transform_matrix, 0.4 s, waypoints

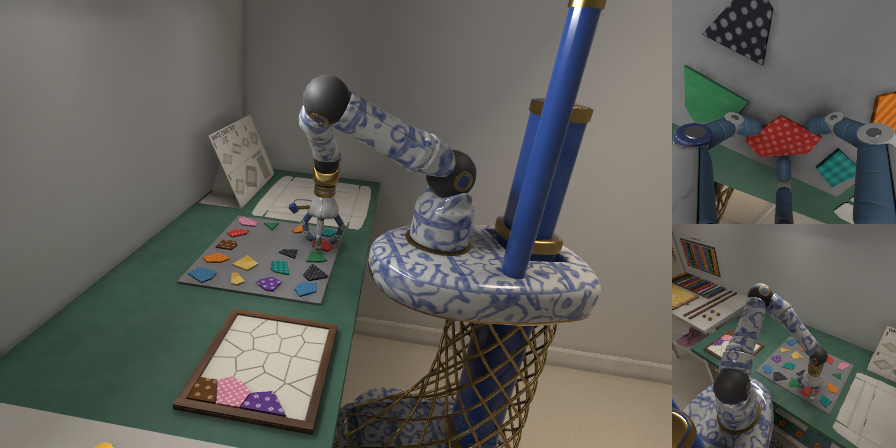R 322 -223 15, 1 2 -100, -23 -97 -2, 56, tips 0 -35 137, 32 18 138, -31 18 138. Base. Camera 458 964 594, -13 -91 -40, -99 11 9
matrix: 0.974 -0.228 0.006 0.322 -0.228 -0.973 0.022 -0.223 0.001 -0.022 -1.000 0.015; gripper: 0.056; thumb: 0.000 -0.035 0.137; index: 0.032 0.018 0.138; middle: -0.031 0.018 0.138
base: 0.000 0.000 0.000

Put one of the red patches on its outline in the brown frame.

matrix: 0.974 -0.227 0.006 0.322 -0.227 -0.974 0.019 -0.223 0.001 -0.019 -1.000 0.011; gripper: 0.055; index: 0.030 0.018 0.136; middle: -0.030 0.017 0.136
